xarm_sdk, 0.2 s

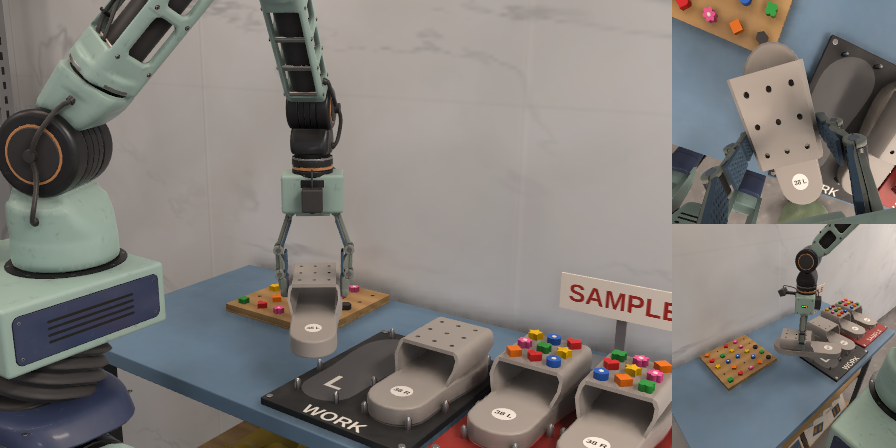R 397 -107 137, 0 -1 -100, 62 -79 0, 82. Base. Camera -497 -849 536, 76 60 -25, 61 -79 -1
arm.set_servo_cartesian([397.4, -106.8, 136.6, 179.8, 0.4, 38.0])
arm.set_gripper_position(505)
base.move(0.0, 0.0, 0.0)

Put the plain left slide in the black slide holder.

arm.set_servo_cartesian([405.6, -129.1, 134.9, 179.9, 0.4, 28.9])
arm.set_gripper_position(496)
base.move(-0.2, 0.3, 0.0)
